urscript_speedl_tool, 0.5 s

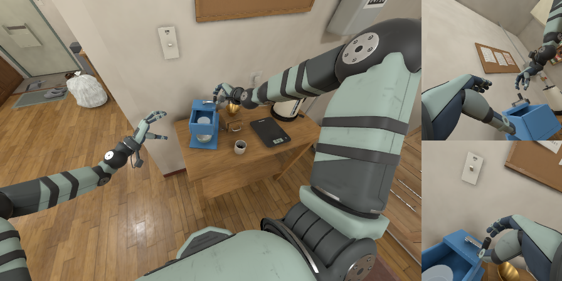R 26 385 546, -56 77 30, -3 -38 92, 36, tips 13 15 104, 20 64 105, 5 63 105, -8 34 55. L -183 405 386, 77 36 53, -5 86 -52, 81, tips 13 10 103, 18 -89 104, 3 -89 105, -11 -90 102. Camera 670, 0 79 61, 100 0 0

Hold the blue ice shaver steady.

speedl(in_tool([-0.022, 0.011, -0.001, -0.42, 0.29, 0.49]), a=5) # right
rq_move(140) # right
set_thumb([0.000, 0.000, 0.000]) # right
set_index([0.000, 0.000, 0.000]) # right
set_middle([0.000, 0.000, 0.000]) # right
set_ring([0.000, 0.000, 0.000]) # right
speedl(in_tool([-0.015, 0.084, 0.127, 0.45, -0.32, 0.46]), a=5) # left
rq_move(0) # left
set_thumb([0.000, 0.000, 0.000]) # left
set_index([0.000, 0.000, 0.000]) # left
set_middle([0.000, 0.000, 0.000]) # left
set_ring([0.000, 0.000, 0.000]) # left
